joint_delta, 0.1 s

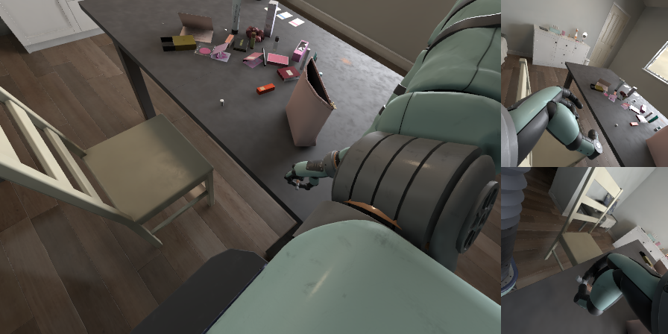R joints 152 93 129 140 91 45 -43, 188 -366 42, -5 5 -100, 92 40 -3, 0, tips 14 31 89, 16 47 91, 6 38 53. L joints 70 45 -31 104 98 -69 101, 538 -3 331, -23 -87 -43, -97 16 20, 29, tips 13 -10 92, 13 -67 92, 5 -37 63. Torso joints 196. Camera 139 -54 541, 29 -44 -85, -69 -72 13

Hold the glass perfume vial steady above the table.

R523424510512470479688500t503517489i504482487m500500500 L458452479535442553562495t500496499i500503499m500501500
